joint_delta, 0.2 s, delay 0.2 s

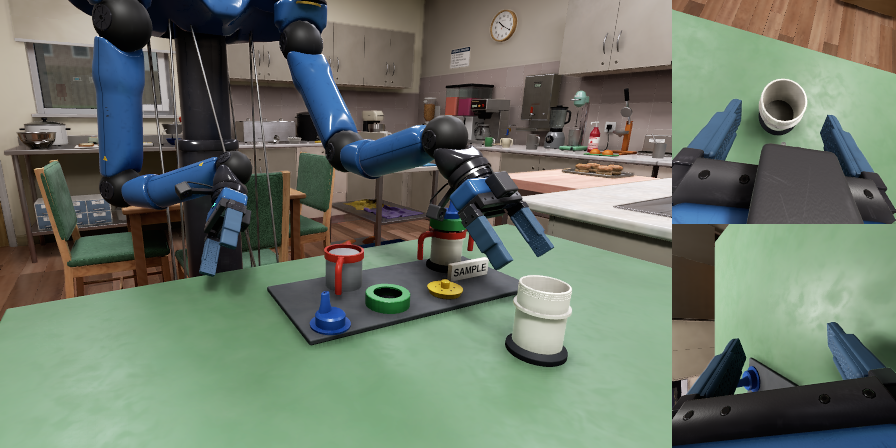R joints -39 -15 122 -49 -85 -58, 433 -146 87, 69 -41 -60, -71 -19 -68, 94. L joints -3 36 68 -4 -59 5, 801 191 141, 72 2 -70, 2 -100 0, 94. Torso joints 678. Camera 1127 -340 326, -81 52 -25, 54 84 1

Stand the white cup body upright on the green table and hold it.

R500500499500501500500 L501522436499541503500
